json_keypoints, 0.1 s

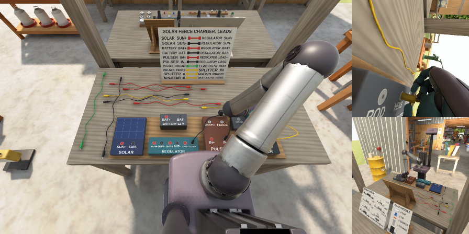R 385 -296 913, -39 -69 -61, 87 -49 0, 13, tips 17 27 107, 17 67 108, 6 43 75, -10 39 69, -21 40 59. Base. Head 0 62. Camera 7 153 1642, 47 0 -88, 0 -100 0
{"arm": {"points": [432.0, -214.0, 986.5, 370.6, -288.2, 913.1, 399.6, -304.6, 913.0], "thumb": [17.1, 26.8, 106.7], "index": [17.2, 67.2, 107.9], "middle": [6.0, 43.1, 74.9], "ring": [-9.9, 39.3, 69.4], "little": [-20.9, 39.5, 59.2]}, "base": [0.0, 0.0, 0.000], "head": [-0.001, 1.081]}

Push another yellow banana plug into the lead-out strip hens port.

{"arm": {"points": [437.1, -205.5, 1000.1, 375.3, -279.3, 926.5, 404.8, -296.1, 926.3], "thumb": [17.2, 26.1, 106.7], "index": [17.1, 67.0, 107.9], "middle": [5.9, 43.4, 76.2], "ring": [-9.9, 39.4, 68.6], "little": [-20.7, 39.5, 59.3]}}
